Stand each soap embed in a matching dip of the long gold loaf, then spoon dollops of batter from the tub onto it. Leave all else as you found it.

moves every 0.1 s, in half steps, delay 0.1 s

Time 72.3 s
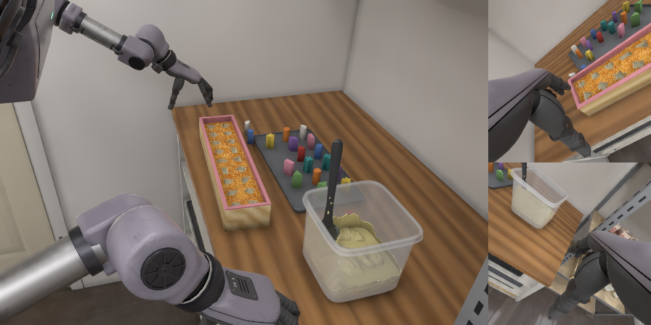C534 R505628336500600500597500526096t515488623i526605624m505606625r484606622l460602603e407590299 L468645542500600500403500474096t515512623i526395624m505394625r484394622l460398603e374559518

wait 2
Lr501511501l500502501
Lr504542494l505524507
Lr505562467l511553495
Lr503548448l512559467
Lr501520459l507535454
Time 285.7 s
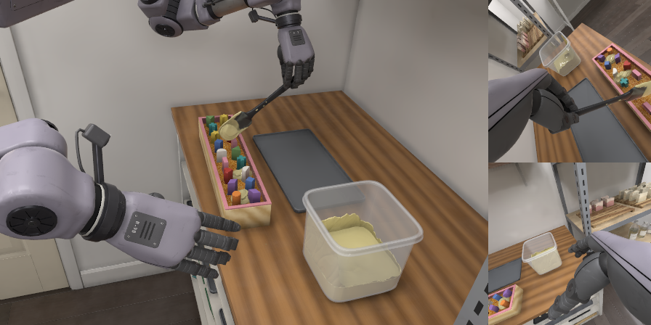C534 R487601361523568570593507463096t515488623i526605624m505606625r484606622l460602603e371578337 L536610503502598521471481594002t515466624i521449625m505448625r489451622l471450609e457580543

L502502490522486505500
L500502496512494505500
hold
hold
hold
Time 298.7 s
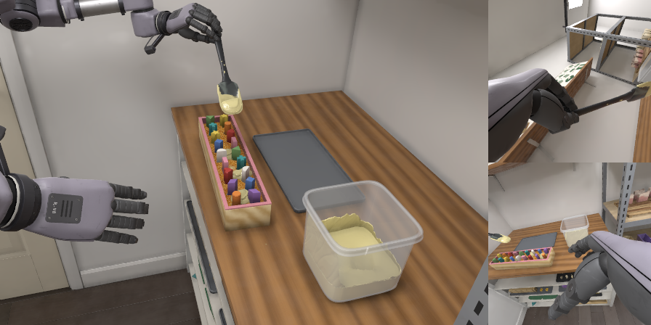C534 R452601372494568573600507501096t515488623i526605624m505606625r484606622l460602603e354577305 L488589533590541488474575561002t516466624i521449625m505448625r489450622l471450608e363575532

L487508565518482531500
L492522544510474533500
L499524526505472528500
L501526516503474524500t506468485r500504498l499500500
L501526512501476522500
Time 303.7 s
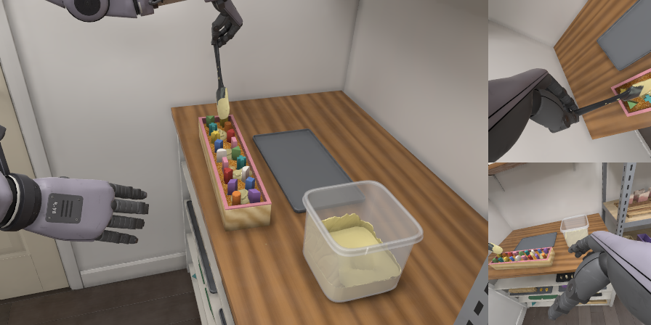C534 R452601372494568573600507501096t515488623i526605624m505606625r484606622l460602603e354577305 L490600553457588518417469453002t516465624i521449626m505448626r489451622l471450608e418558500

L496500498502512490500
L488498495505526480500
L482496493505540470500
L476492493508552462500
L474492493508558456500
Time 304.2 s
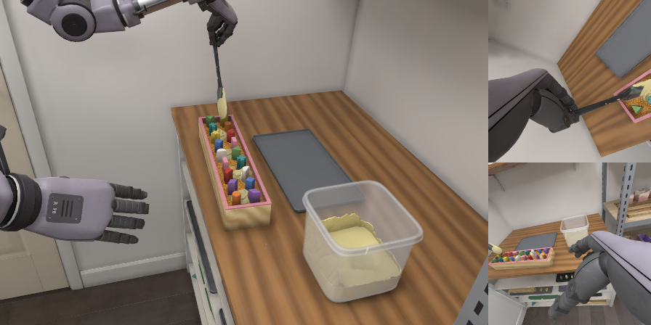C534 R452601372494568573600507501096t515488623i526605624m505606625r484606622l460602603e354577305 L488600552477593528405485471002t516465624i521449626m505448626r489451622l471450608e409570501

L478488493508558454500
L480486493508558454500
L487480489506558454500m500509496
L489472485506560454500
L491464480506558452500
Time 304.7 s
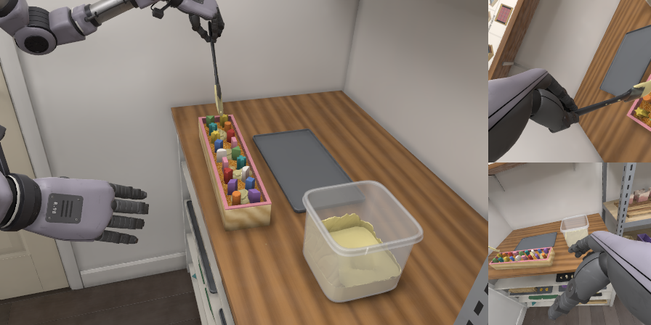C534 R452601372494568573600507501096t515488623i526605624m505606625r484606622l460602603e354577305 L485596550531589534405524522002t516465624i521449626m505448626r489451622l471450608e378584515

L493462474504554454500
L497466472502548458500
L499466472502544462500
L502470468502538466500
L506476460500534468500
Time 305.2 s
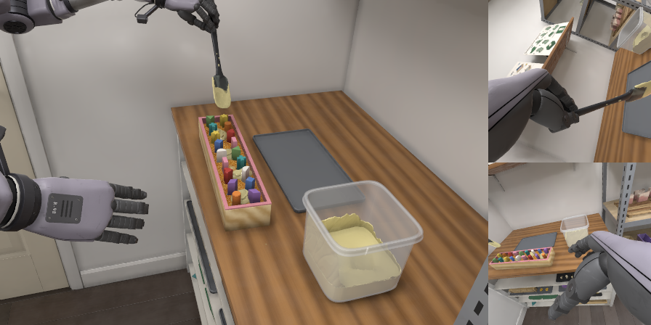C534 R452601372494568573600507501096t515488623i526605624m505606625r484606622l460602603e354577305 L486586542571569516438551559002t515465624i521449625m505448626r489451622l471450608e359577532

L513488437498528468500
L522498411495524470500
L530512387491516474500
L534516378489510479500
L534520376489504483500
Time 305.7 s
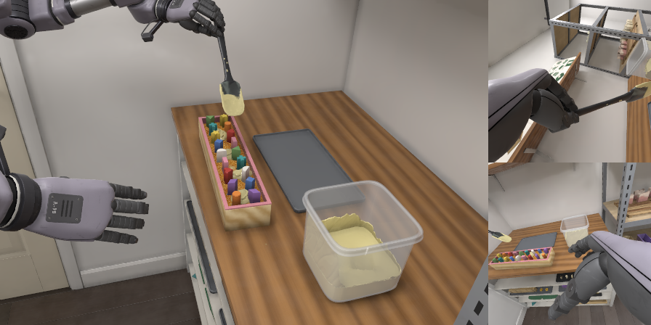C534 R452601372494568573600507501096t515488623i526605624m505606625r484606622l460602603e354578305 L491585520588548498466566567002t515465624i521449625m505448626r489451622l471450608e361579529

L532516387491500490500
L524514415492496494500
L517508441494496496500m500509494
L507504472
L502500490498500500500
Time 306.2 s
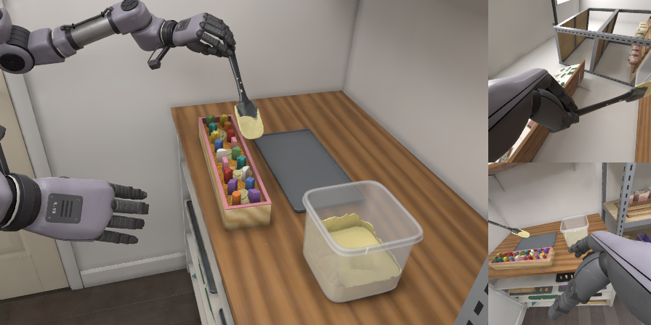C534 R452601372494568573600507501096t515488623i526605624m505606625r484606622l460602603e354578305 L498588497591541496470572562002t515465624i521449625m505448625r489451622l471450608e367592505

hold
hold
B501500499
B507503492
B519507478
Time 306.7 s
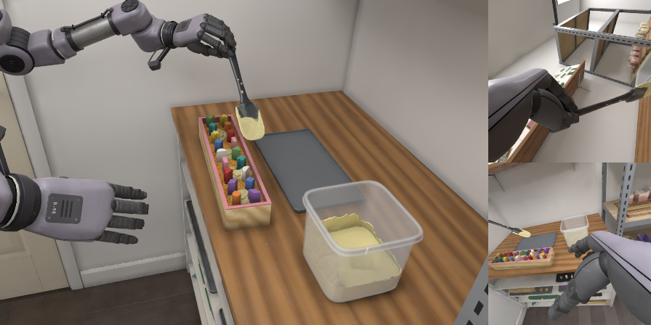C534 R452601372494568573600507501096t515488623i526605624m505606625r484606622l460602603e354577305 L498588496591541496470573562002t515465624i521449625m505448625r489451622l471450608e368593503

B532512461
B545516447
B554519436
B560521430
B562521427
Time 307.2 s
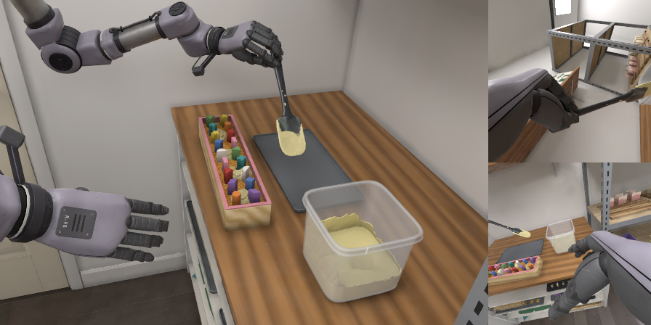C534 R463601365507568573599507484096t515488623i526605624m505606625r484606622l460602603e355577313 L529588480589541481481573566002t515465624i521449625m505448625r489451622l471450608e396593507

L500500500 B561521427
B555519433
B548516443
B538513455
B525509470
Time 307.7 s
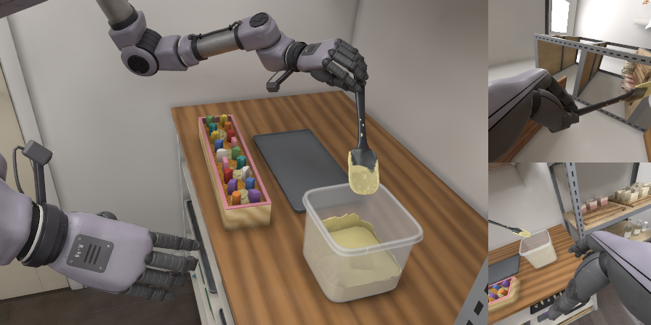C534 R475601351523568569592507462096t515488623i526605624m505606625r484606622l460602603e358577327 L566588447582541460497573569002t515465624i521449625m505448625r489451622l471450608e446593505

B511504486
hold
hold
hold
hold
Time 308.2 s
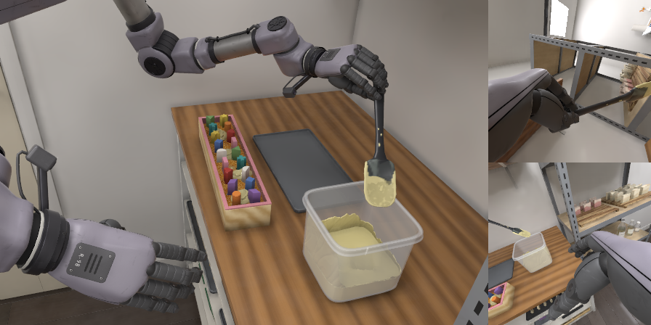C534 R476601348526568568591507458096t515488623i526605624m505606625r484606622l460602603e359577330 L571588441580541457500573569002t515465624i521449625m505448625r489451622l471450608e457593503

hold
L496508500504500500500
L492518500508500500500
L482534495516500501500
L474548493522500501500
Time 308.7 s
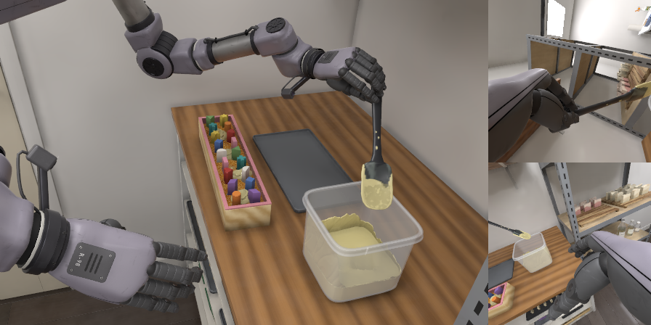C534 R477601348526568568591507458096t515488623i526605624m505606625r484606622l460602603e359577330 L570590441580543459500570572002t515465624i521449625m505448625r489451622l471450608e456593503

L469558484528498503500
L465562476532498502500
L462560460536498502500
L460560450538498500500
L461560442538496500500
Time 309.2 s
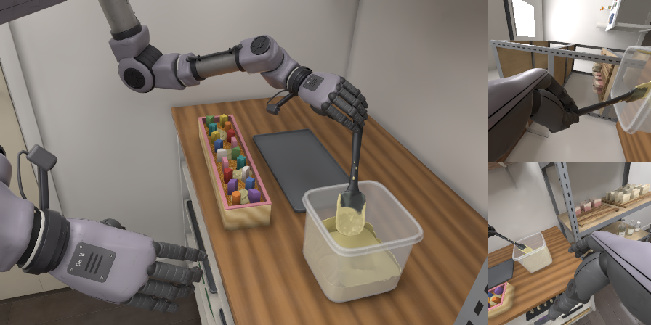C534 R477601348526568568591507458096t515488623i526605624m505606625r484606622l460602603e359578330 L562605435580553473498548588002t515465624i521449625m505448625r489451622l471450608e447597491

L463558446532496500500
L468554466522498499500
L475546487
L484532501
L492516502
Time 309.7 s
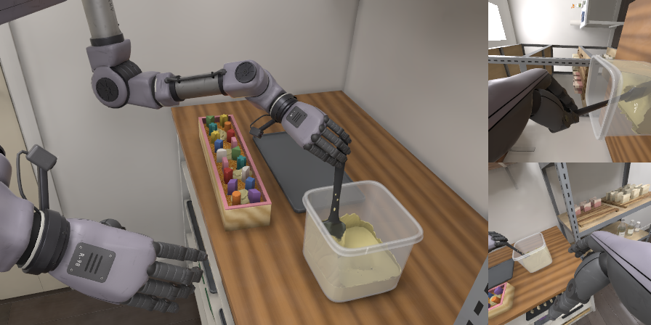C534 R477601348526568568591507458096t515488623i526605624m505606625r484606622l460602603e360577330 L553619427581557485497530595002t515465624i521449625m505448625r489451622l471450608e437599472

L498506502
hold
hold
hold
hold
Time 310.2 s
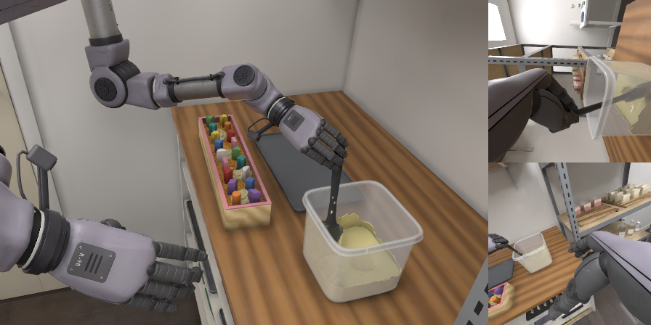C534 R477601348526568568591507458096t515488623i526605624m505606625r484606622l460602603e359577330 L553621427581557485497530595002t515465624i521449625m505448625r489451622l471450608e436599473

hold
hold
hold
hold
L498498500t503478492i499515494m500505498r500502499
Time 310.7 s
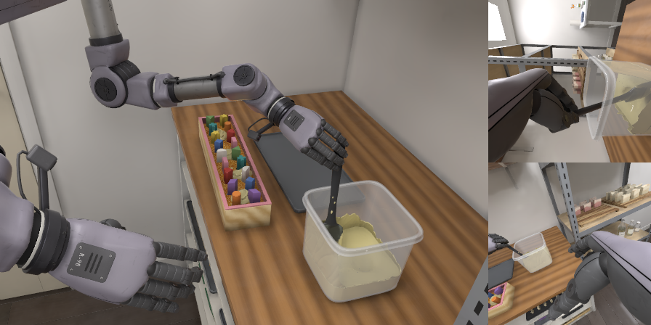C534 R477601348526568568591507458096t515488623i526605624m505606625r484606622l460602603e359577330 L553620427581557485497530595002t515465624i521449625m505448625r489451622l471450608e436599473

Lt500496499i500503499m500501500r500501500
L498498500t500501500i500499500m500499500r500499500l500499500
L498498502
L496498502t500500499m500499499r500499500l500498500
L494498502i500499500m500499500r500499500
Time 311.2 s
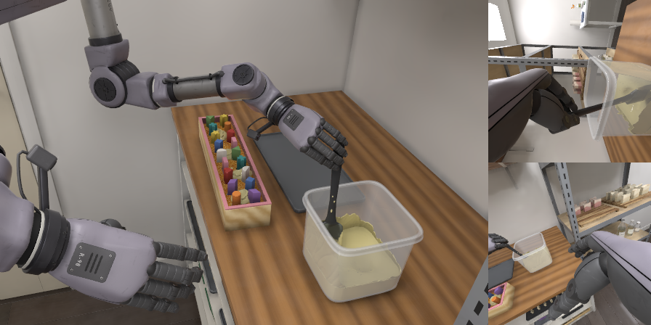C534 R477601348526568568591507458096t515488623i526605624m505606625r484606622l460602603e359577330 L552620427581557485497530595006t515468625i521447626m505447626r489449622l471449608e435599473

L488492501t500503500i500495500m500496500r500496500l499496500
L480484503t500505500i501489500m500492500r499494499l498492501
L464474506t500507500i501488500m500489500r499489500l498488501
L454466508t500508500i501488500m500488500r499486500l497486501
L458462508t500509500i501489500m500489500r499485500l498490500
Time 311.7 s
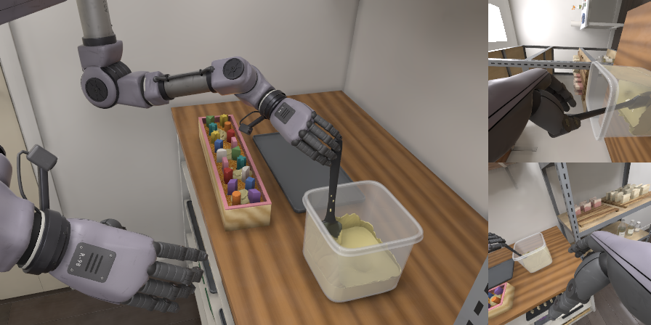C534 R477601348526568568591507458096t515488623i526605624m505606625r484606622l460602603e359577330 L546616428581557485497530595023t515474624i522436626m505436625r488440622l469438609e431599473

L472462505t500509500i501489500m500489500l498490500
L482460505t500510500i501489500m500489500r499489500l497488500
L484464503t500511500i501490500m500489500r499488500l497487500
L488478501i501492500m500492500r499489500l498493500
L496492500t500503500l499495500
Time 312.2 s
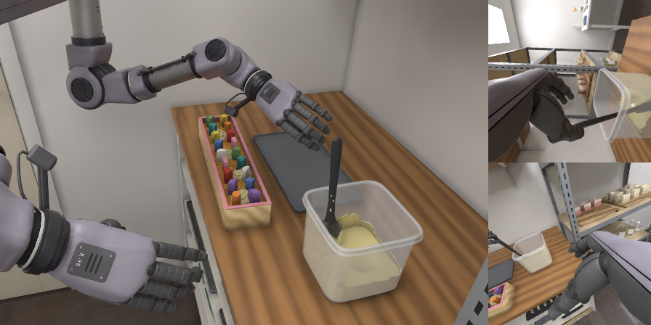C534 R477601348526568568591507458096t515488623i526605624m505606625r484606622l460602603e359577330 L540606430581557485497530595056t515490625i524419626m505418625r486419622l465418610e424599470

hold
hold
L490494507t500501500i500498500m500498500r500498500l500499500
L477488517t500505500i500495500m500495500r500495500l500498500
L465480528t500508500i501492500m500492500r499492500l499496499
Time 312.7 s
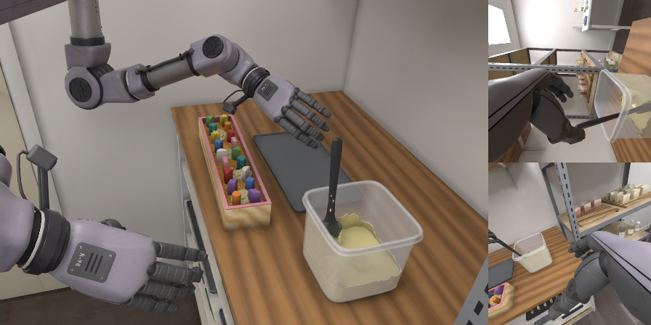C534 R477601348526568568591507458096t515488623i526605624m505606625r484606622l460602603e359577330 L538605431581557485497530595063t515492625i524414626m505415625r486414622l464414610e423599470

L458476534t500510500i501490500m500490500r499490500l498493498
L456474536t500511500i501490500m500489500r499490500l498490496
L456476536t500510499i501490499m500489500r499490500l498490496
L462478530t500509498i501493499m500490500r499492500l498493496
L471484523i501495499r499494500l499493497
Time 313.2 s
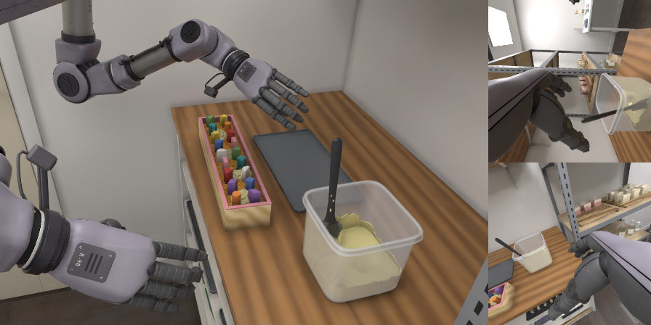C534 R477601348526568568591507458096t515488623i526605624m505606625r484606622l460602603e360577330 L528599439581557485497530595095t515508624i526398625m505398626r484398622l461403606e414599478

L483490513
hold
hold
hold
hold
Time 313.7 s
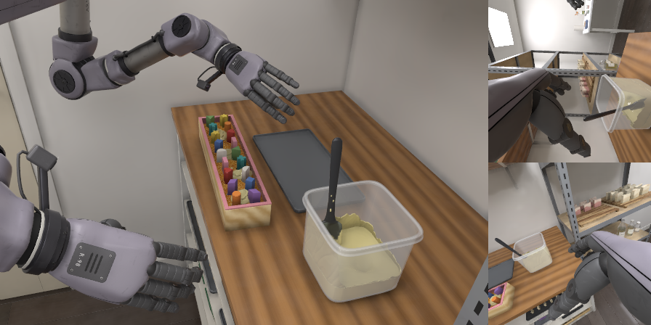C534 R477601348526568568591507458096t515488623i526605624m505606625r484606622l460602603e359577330 L525598442581557485497530595096t515512623i526395624m505394625r484394622l460398603e410599482

hold
hold
hold
hold
hold
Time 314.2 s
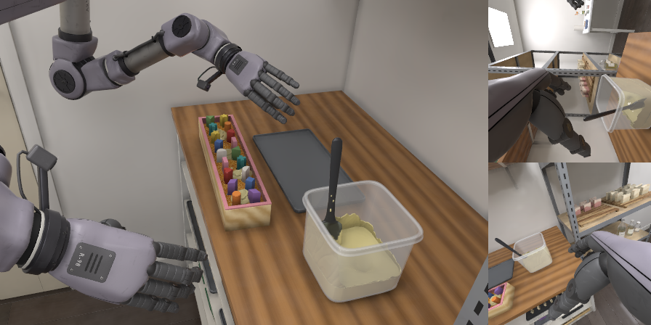C534 R477601348526568568591507458096t515488623i526605624m505606625r484606622l460602603e359577330 L525598442581557485497530595096t515512623i526395624m505394625r484394622l460398603e411599482

hold
hold
hold
hold
hold
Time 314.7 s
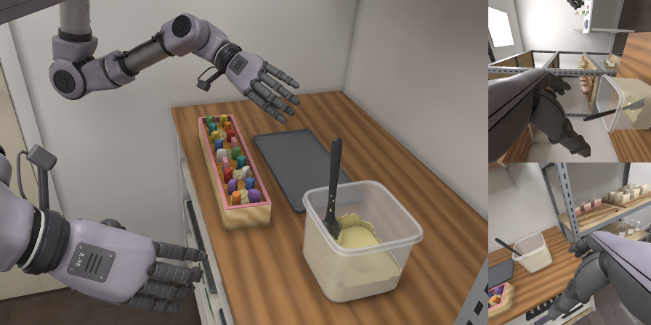C534 R477601348526568568591507458096t515488623i526605624m505606625r484606622l460602603e359577330 L525598442581557485497530595096t515512623i526395624m505394625r484394622l460398603e411599482

hold
hold
hold
hold
hold
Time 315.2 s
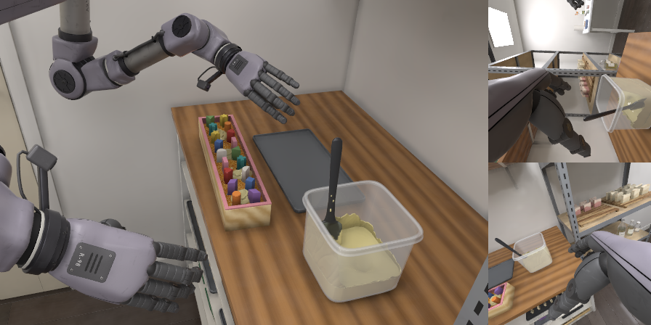C534 R477601348526568568591507458096t515488623i526605624m505606625r484606622l460602603e359577330 L525598442581557485497530595096t515512623i526395624m505394625r484394622l460398603e411599482

hold
hold
hold
hold
hold
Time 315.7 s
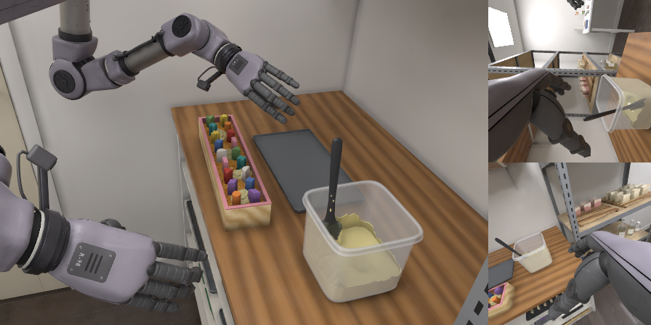C534 R477601348526568568591507458096t515488623i526605624m505606625r484606622l460602603e359577330 L525598442581557485497530595096t515512623i526395624m505394625r484394622l460398603e411599482

done
